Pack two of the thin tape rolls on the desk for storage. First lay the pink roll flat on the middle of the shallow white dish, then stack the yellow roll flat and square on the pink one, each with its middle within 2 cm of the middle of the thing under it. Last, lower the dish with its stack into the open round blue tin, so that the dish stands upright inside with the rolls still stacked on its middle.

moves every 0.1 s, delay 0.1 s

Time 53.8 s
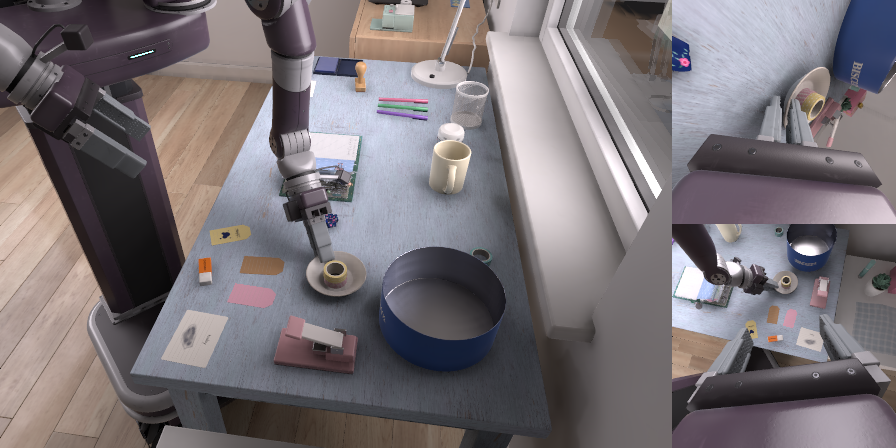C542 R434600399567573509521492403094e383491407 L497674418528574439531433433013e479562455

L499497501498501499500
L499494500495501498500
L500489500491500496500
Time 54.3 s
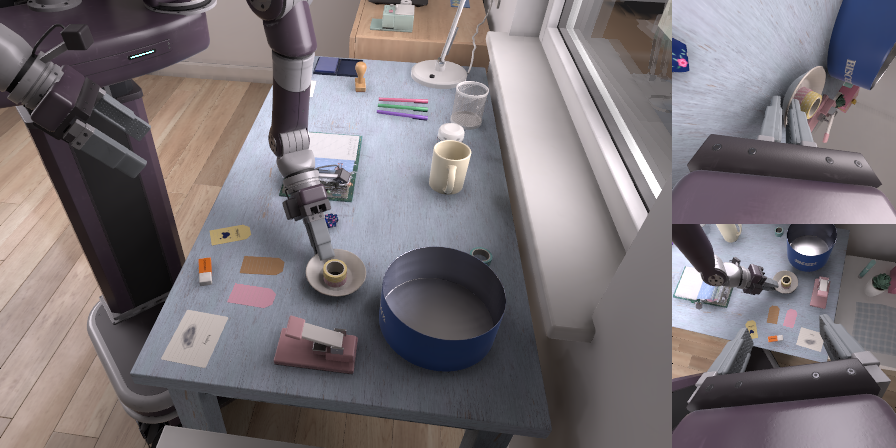C542 R434600399567573509521492403094e383491407 L497672418530569434529427437013e479562457

L509465494492499496500
L513459491
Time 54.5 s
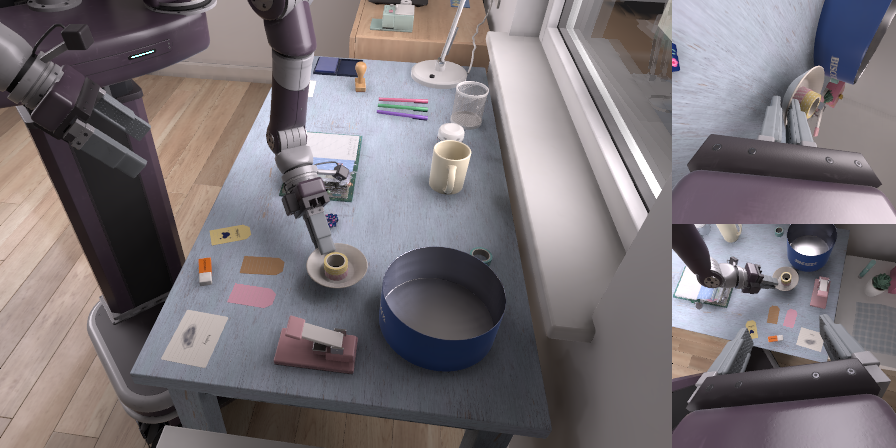C542 R434600399567573509521492403094e383491407 L498667417533562429525421444012e480562458

L517458489
L525465484499499500500
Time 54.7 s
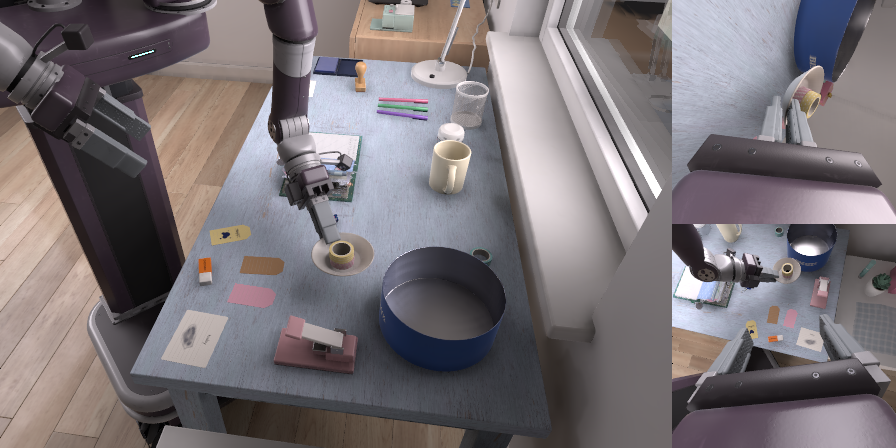C542 R434600399567573509521492403094e383491407 L501658415535559427525419446012e480555459

L533475479
L538486477499498500500
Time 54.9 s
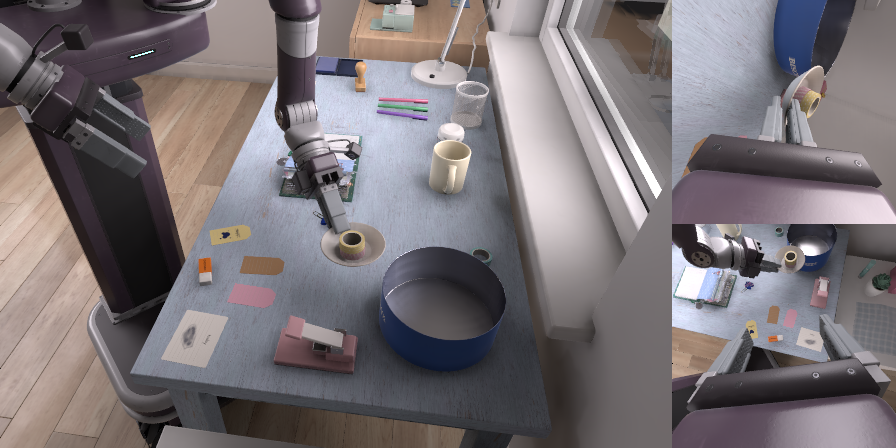C542 R434600399567573509521492403094e383491407 L506651412535559427525419447012e480548459

L540494476
L540498476500498499500
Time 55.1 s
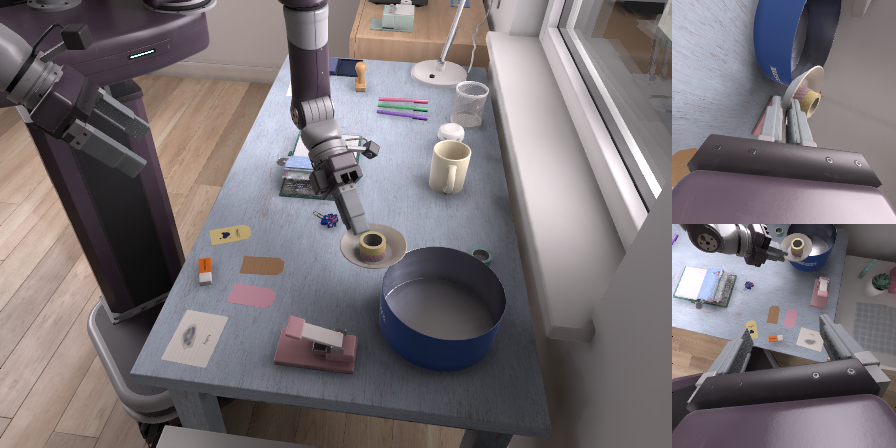C542 R434600399567573509521492403094e383491407 L514648407535559427526419447012e482546458

L540498476500497499500
L538497477
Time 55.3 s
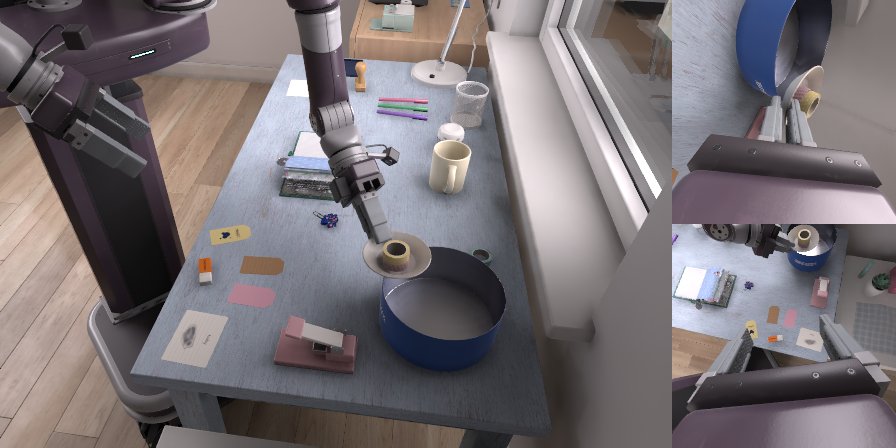C542 R434600399567573509521492403094e383491407 L523648402536559428527419447012e484548457

L535498478500498499500
L529501483500498499500
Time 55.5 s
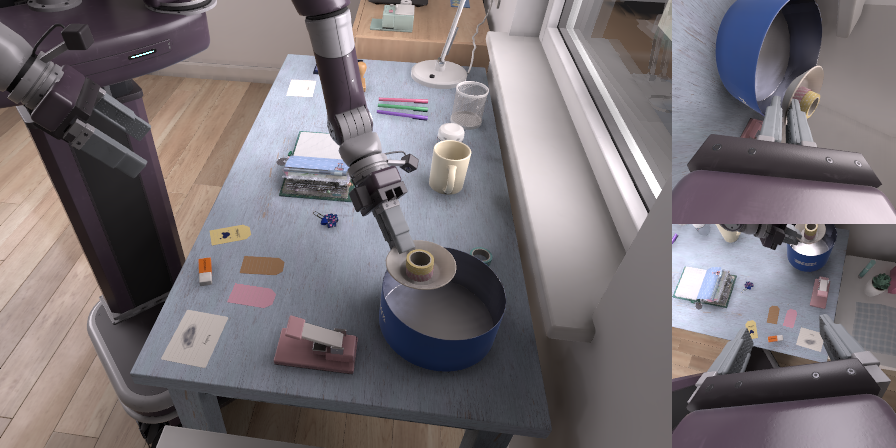C542 R434600399567573509521492403094e383491407 L531648396537559428528419448012e486551455

L521503487
L512503493
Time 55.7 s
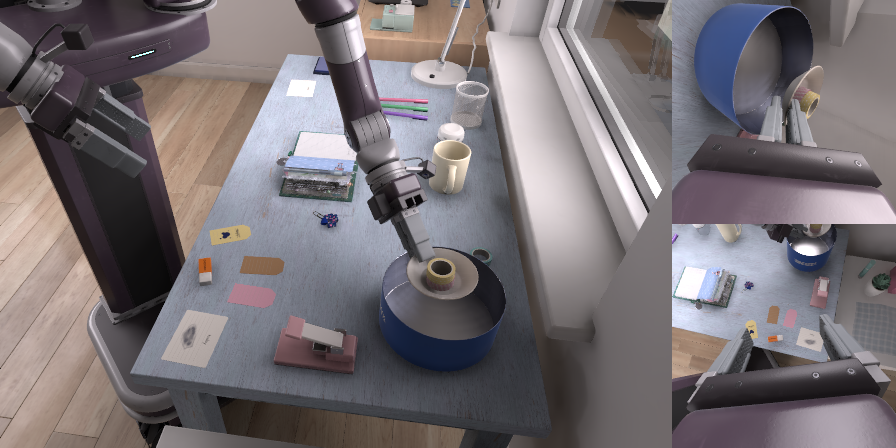C542 R434600399567573509521492403094e383491407 L538649392538559429528419448012e488554454

L505501497
L501500499
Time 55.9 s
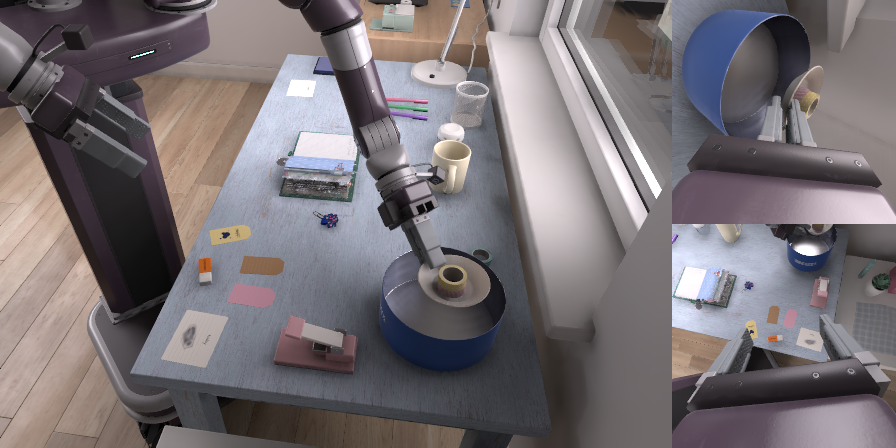C542 R434600399567573509521492403094e383491407 L541650390539559429528419448012e489556453

L500499500
hold
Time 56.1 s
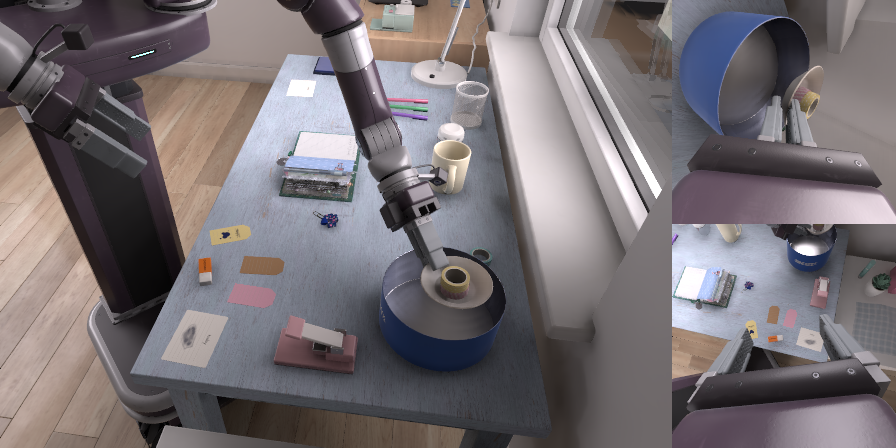C542 R434600399567573509521492403094e383491407 L542650390539559429528419448012e489557453

hold
hold
L498501500
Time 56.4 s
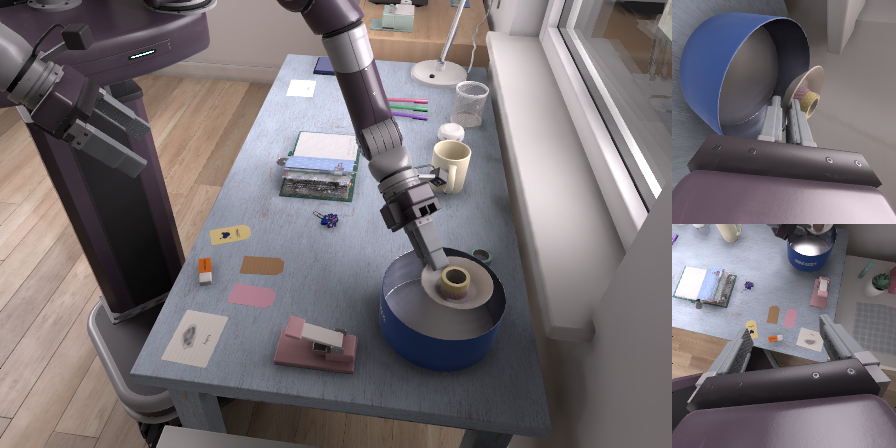C542 R434600399567573509521492403094e383491407 L542650390539559429528419448012e489557453

L498505500
L499510501
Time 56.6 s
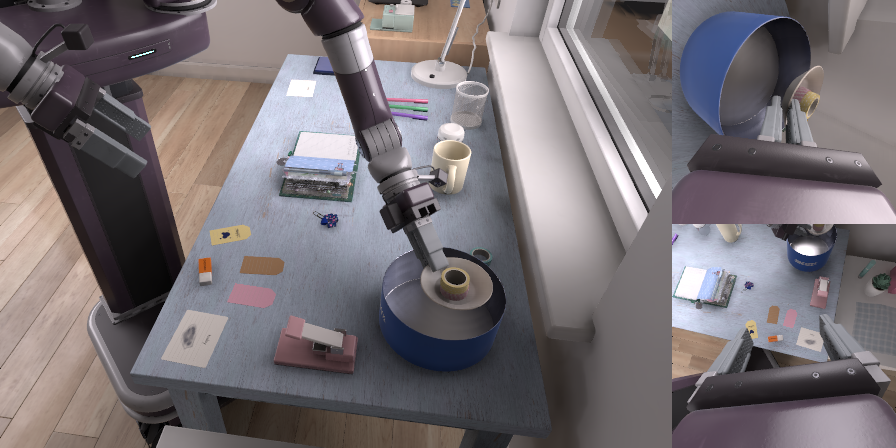C542 R434600399567573509521492403094e383491407 L542651390539559429528419448012e489558453

L499514501500500500500
L499519500501500501500
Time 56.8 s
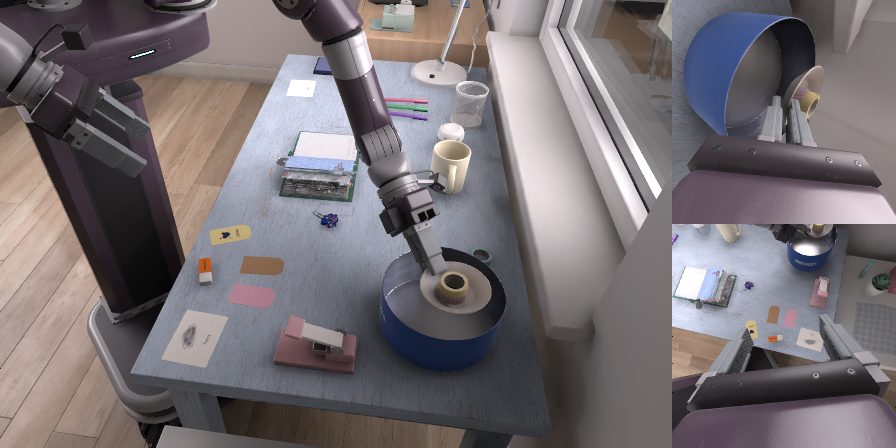C542 R434600399567573509521492403094e383491407 L542654390539559429528419448012e489560453

L500520499502500501500
L500517499503499502500
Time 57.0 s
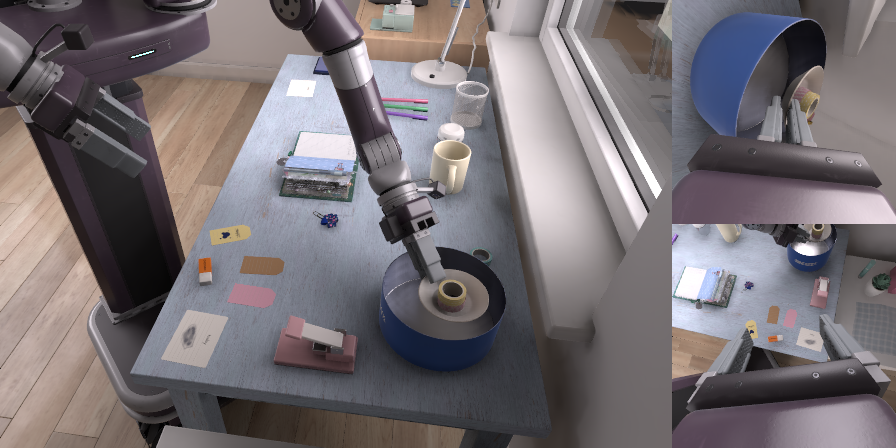C542 R434600399567573509521492403094e383491407 L542658390538560430529420447012e489564453

L499514500505499503500
L498509501506500503500
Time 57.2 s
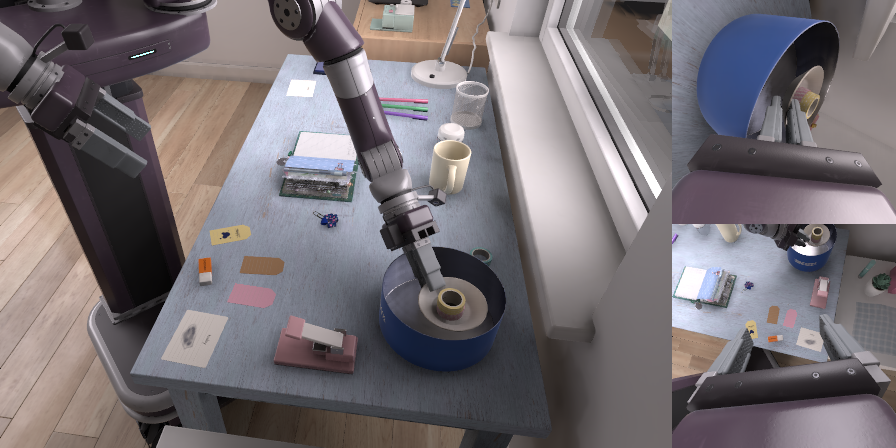C542 R434600399567573509521492403094e383491407 L542662389537563432531422445012e489568452

L498506502506500503500
L498505502506500503500
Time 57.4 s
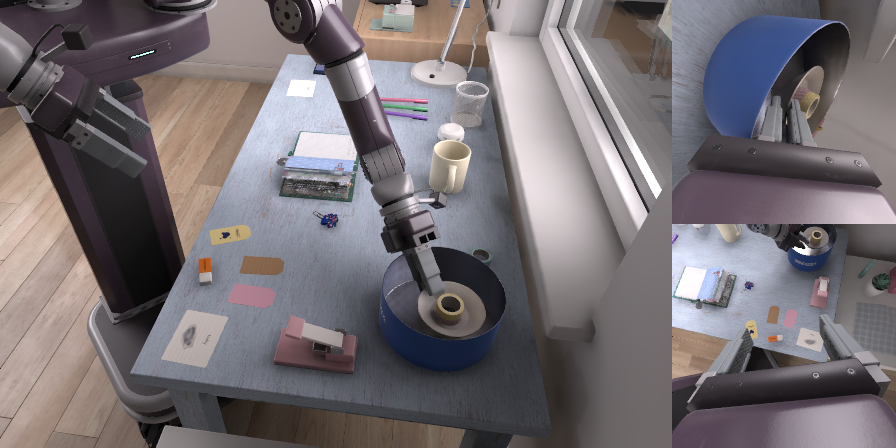C542 R434600399567573509521492403094e383491407 L542664389535567435533426441012e489568451

L498504502506500503500
L498504502506500503500
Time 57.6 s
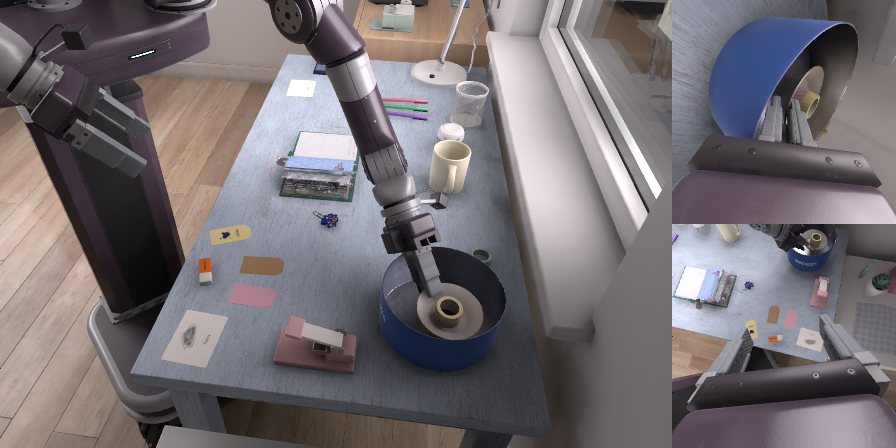C542 R434600399567573509521492403094e383491407 L542666390534571438534430438012e490568451

L498503502506500503500
L498502502505500502500
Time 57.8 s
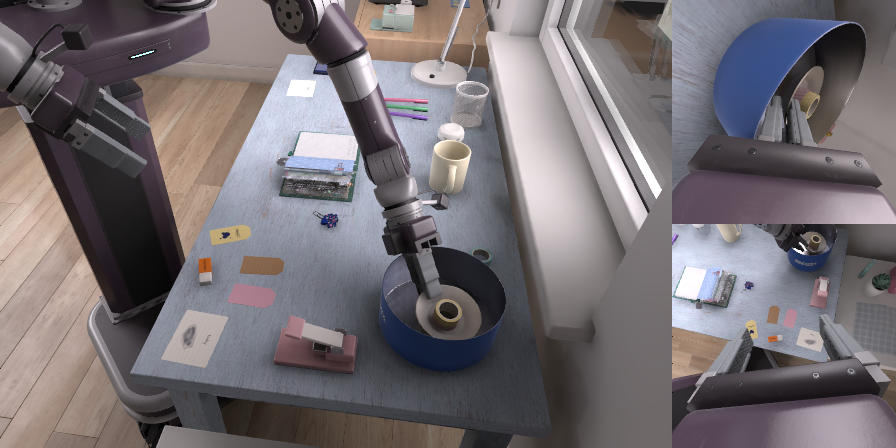C542 R434600399567573509521492403094e383491407 L542667390532575442536434434012e490568449

L499500502503500501500
hold
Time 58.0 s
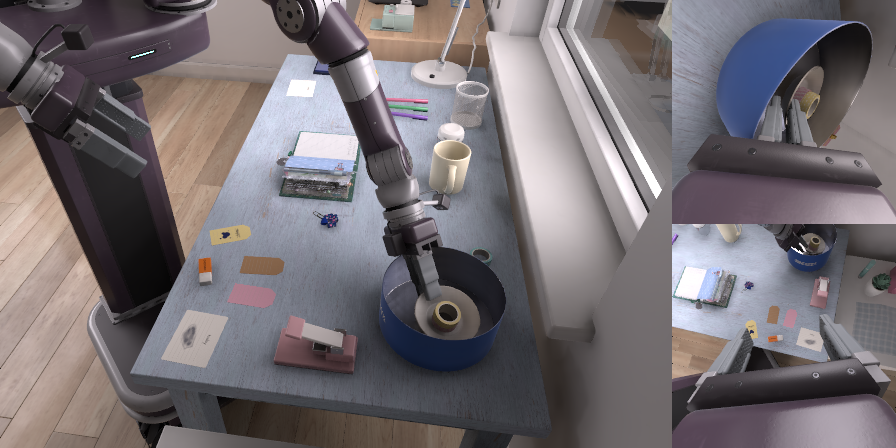C542 R434600399567573509521492403094e383491407 L541668390531577444537437432012e491567448

hold
L499498501500500500500
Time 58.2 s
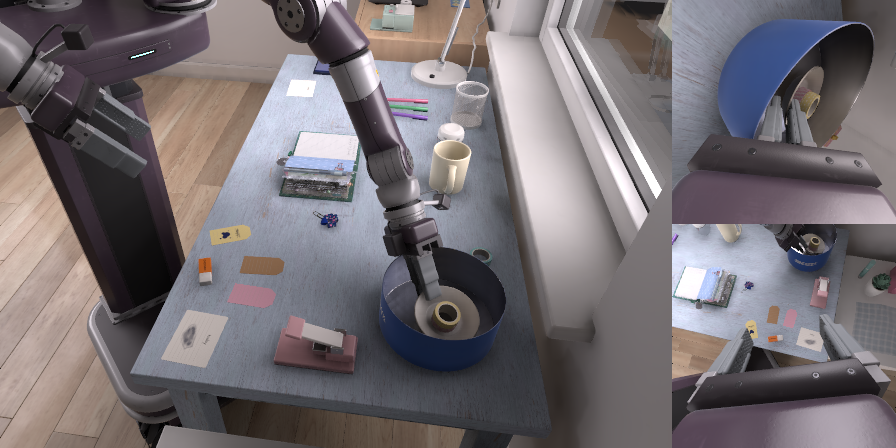C542 R434600399567573509521492403094e383491407 L541668391530578445537437432012e491567448

hold
hold
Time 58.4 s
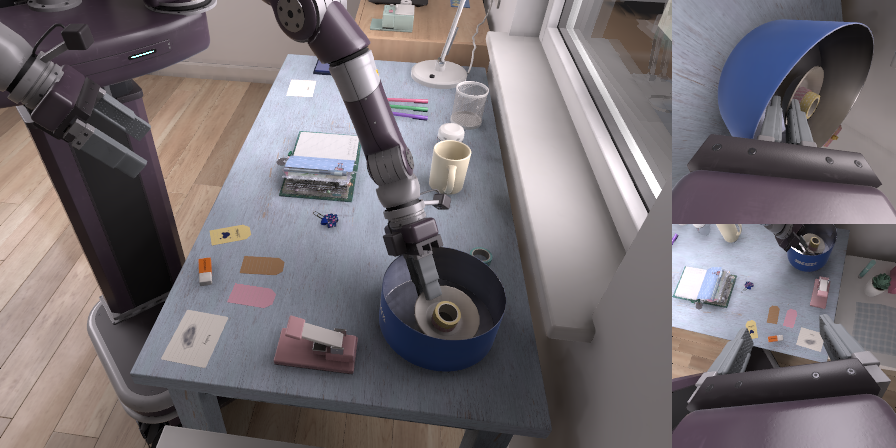C542 R434600399567573509521492403094e383491407 L541668391530578445537437431012e491567448

L499500501501500500508
L499501501502500501500
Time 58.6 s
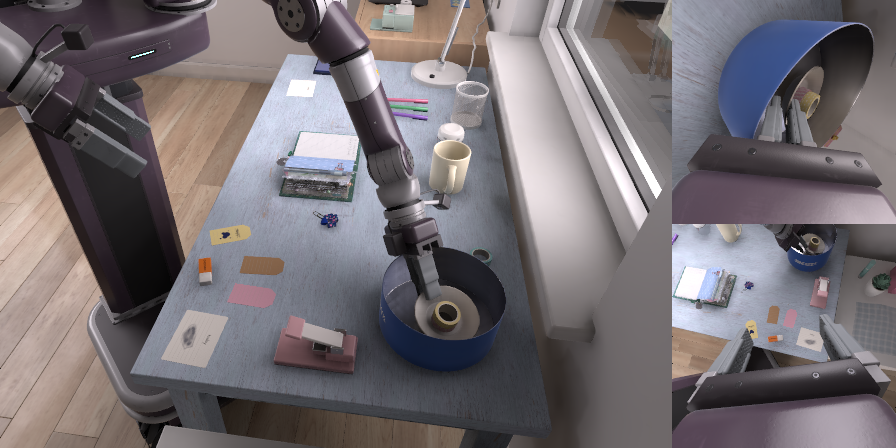C542 R434600399567573509521492403094e383491407 L541668391530578445537438431012e491567448

L498501501504500503500
L497503502506500504500
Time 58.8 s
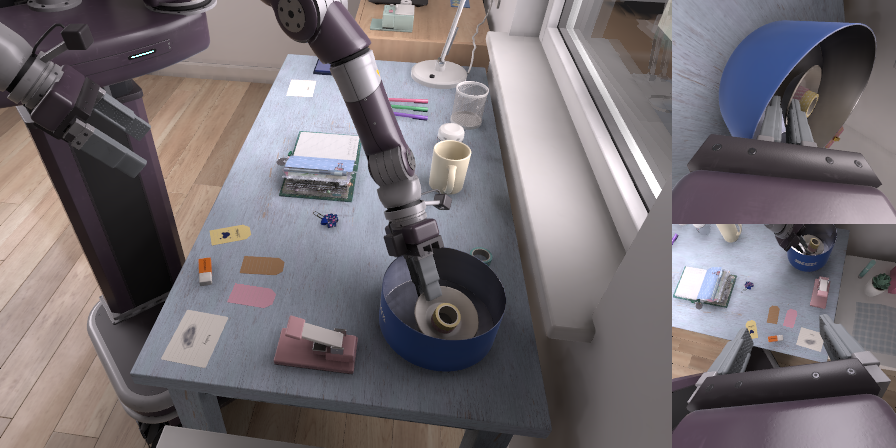C542 R434600399567573509521492403094e383491407 L541668391529580447538440430013e491567448

L497503503507500503500
L497503503506500503500
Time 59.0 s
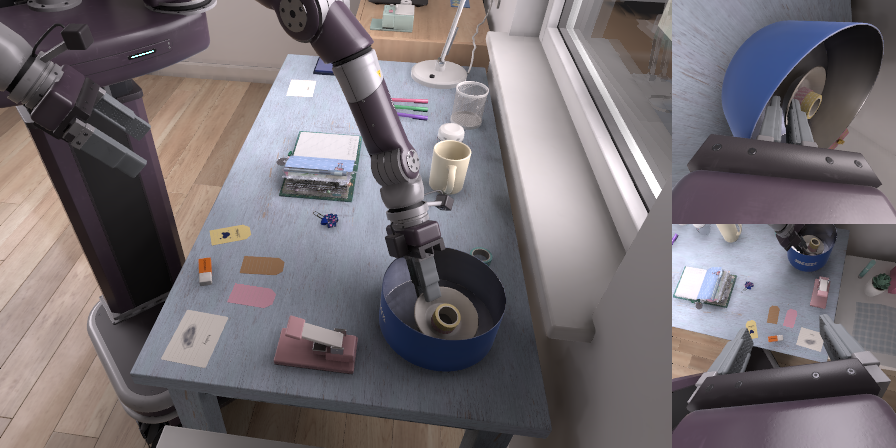C542 R434600399567573509521492403094e383491407 L541669391526583451540444427013e492566447

L496503502506500504508
L496503503506500504500
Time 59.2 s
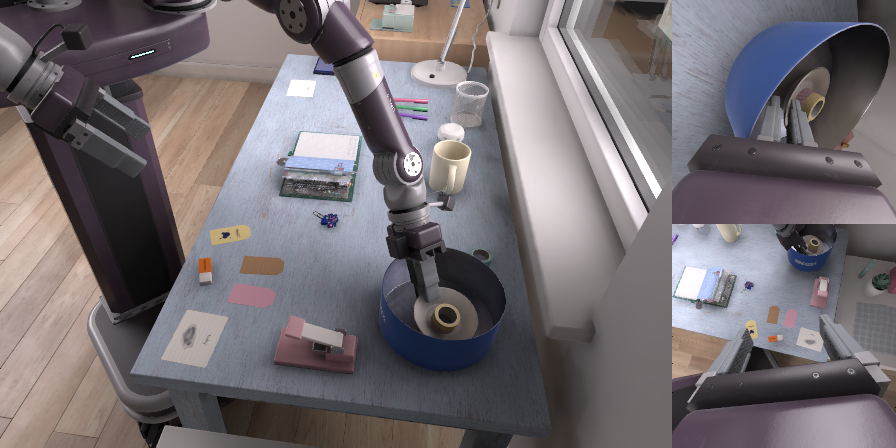C542 R434600399567573509521492403094e383491407 L541670392524586454541448425014e492566446

L497503503507500503500
L498503504507500503508
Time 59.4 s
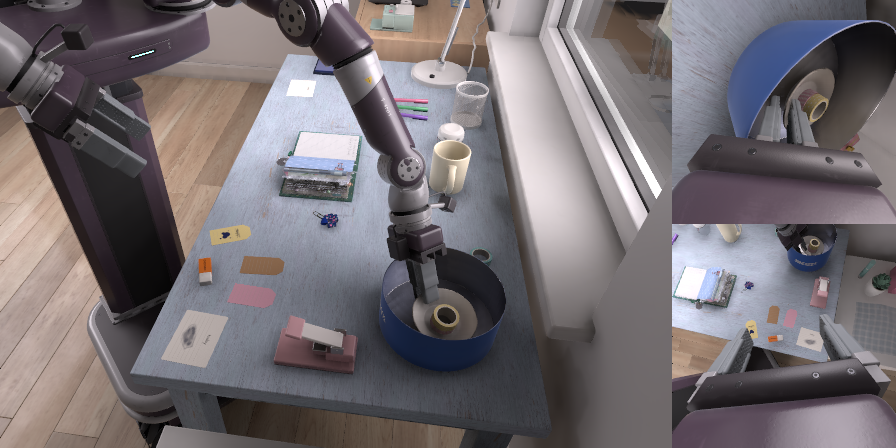C542 R434600399567573509521492403094e383491407 L540671392522588458542453423015e492567445

L498502504506500502500
L498501503504499502510
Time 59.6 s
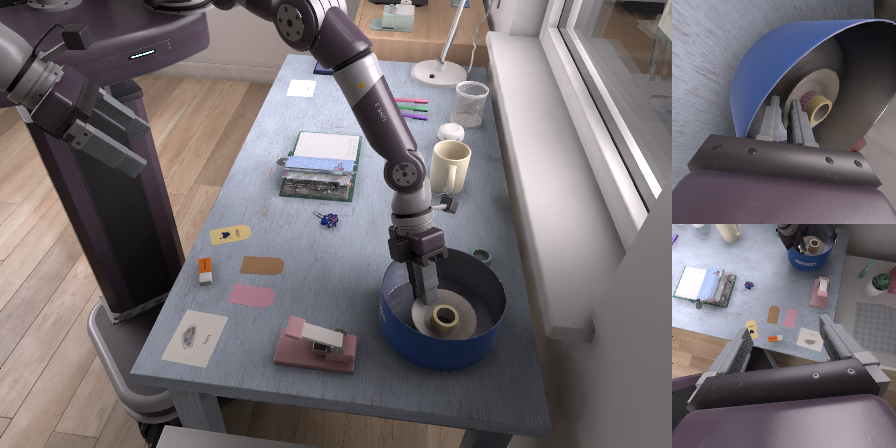C542 R434600399567573509521492403094e383491407 L540672393520591463543458420015e491569445

L498500502502499501505
hold
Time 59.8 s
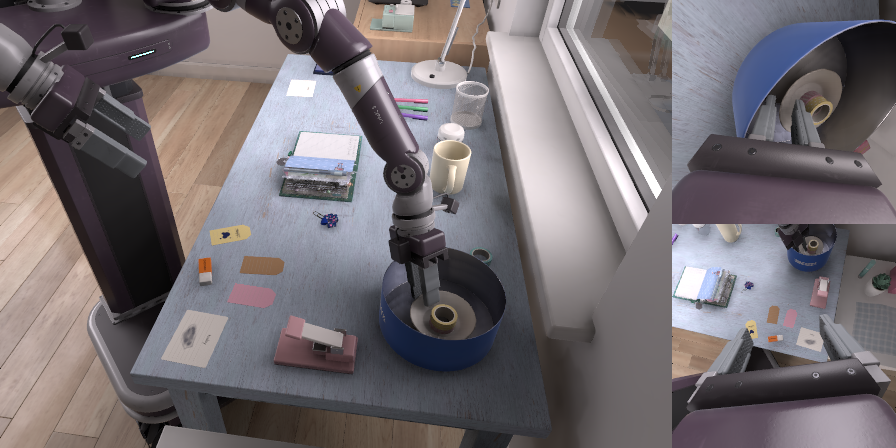C542 R434600399567573509521492403094e383491407 L540672393519592465544460420024e491570445

hold
hold
hold
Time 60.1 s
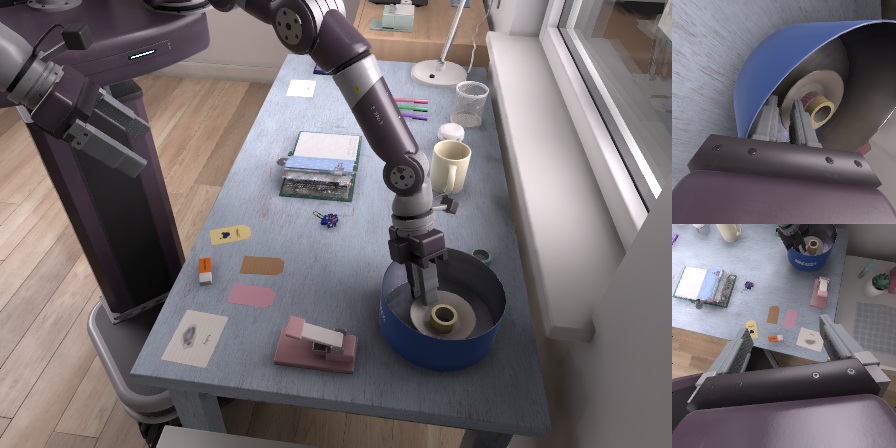C542 R434600399567573509521492403094e383491407 L540672393519592465544461420020e491570445

L498493503
L497485505
L496472507498500499500
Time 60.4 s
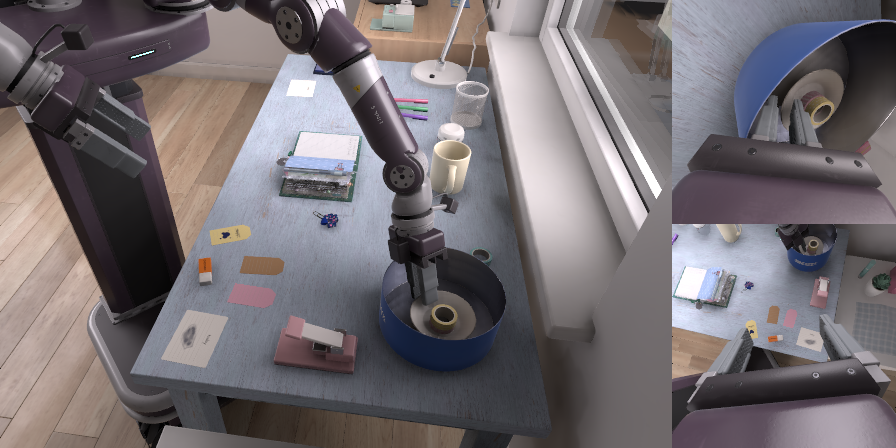C542 R434600399567573509521492403094e383491407 L540671393519592465544460420020e491569445

L495461508496500498503
L494455508495500497500
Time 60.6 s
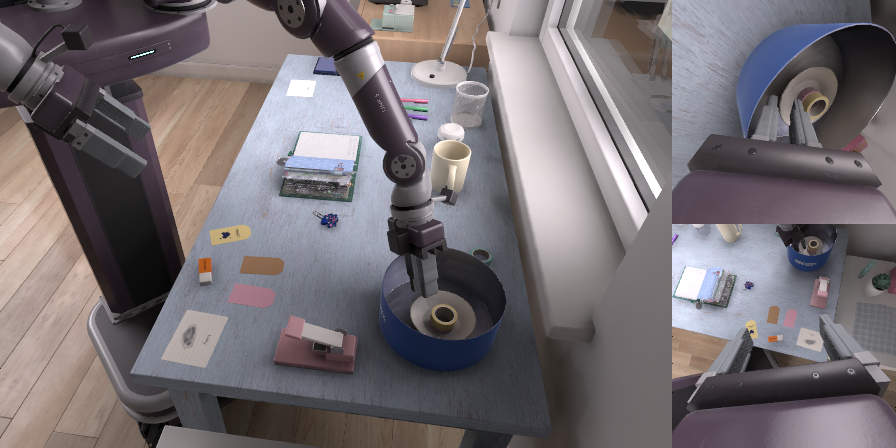C542 R434600399567573509521492403094e383491407 L539666394520591464544459420020e492561445

L494455508494501497500
L492461511493501497514
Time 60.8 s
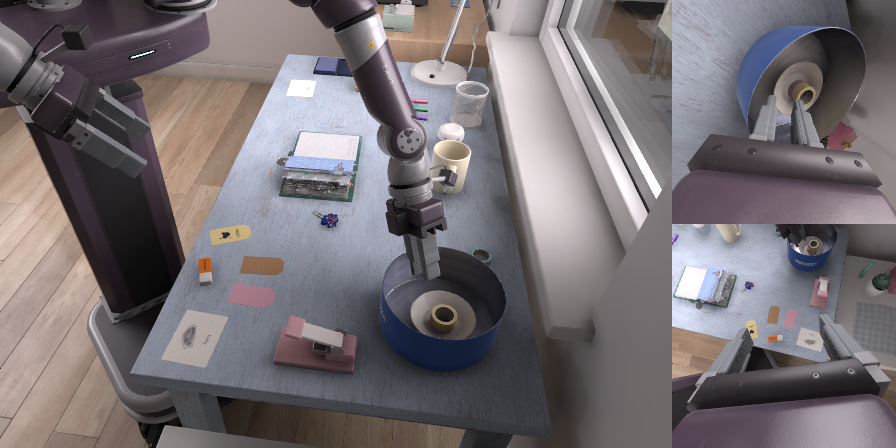C542 R434600399567573509521492403094e383491407 L539657396522589460543455422023e493550445

Re501500499 L490470515491500496500e493473517
L488477519491500495500
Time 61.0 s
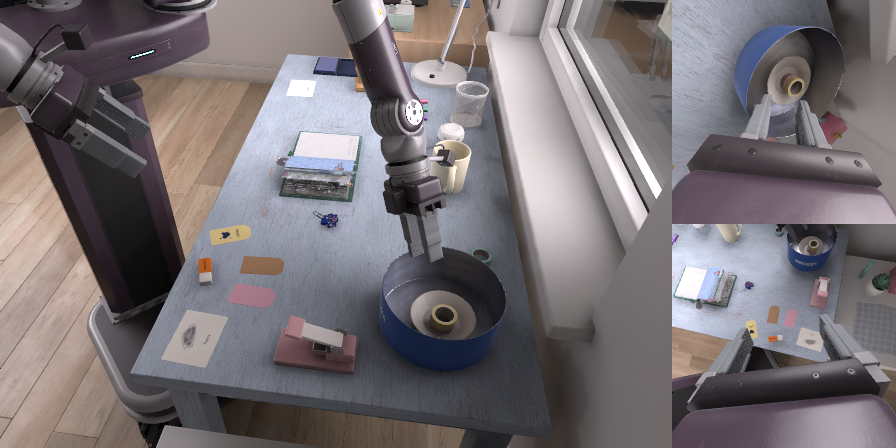C542 R434600399567573509522492403094e383491407 L538648397524586456542450424037e492541448

L487479521490501494517
L485478524488501493500
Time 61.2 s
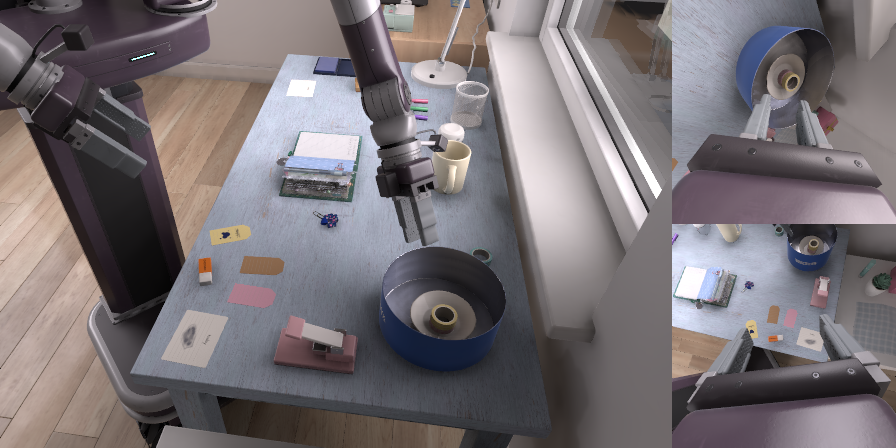C542 R434600399567574509521493403094e383491407 L536643401528582450540443428037e490537452

L484480527487500493506
L488484523489500494500
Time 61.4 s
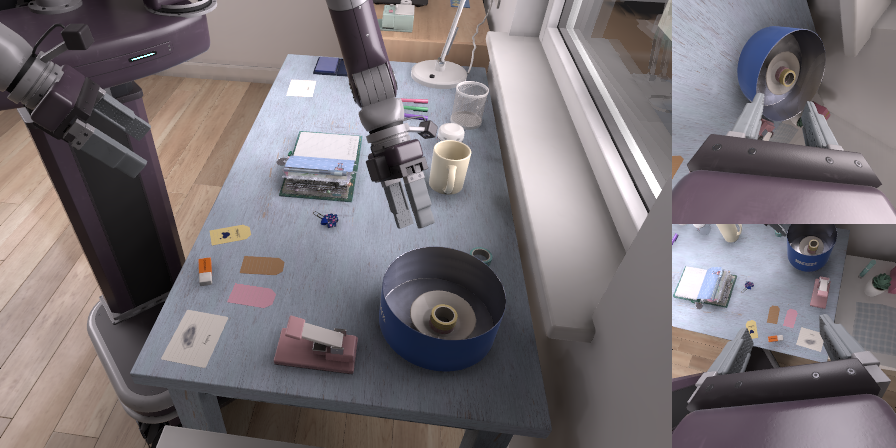C542 R434600399567573509522492403094e383491407 L533639406531576443536435433054e487533457

L492490515493500496500
L495495506496500498500
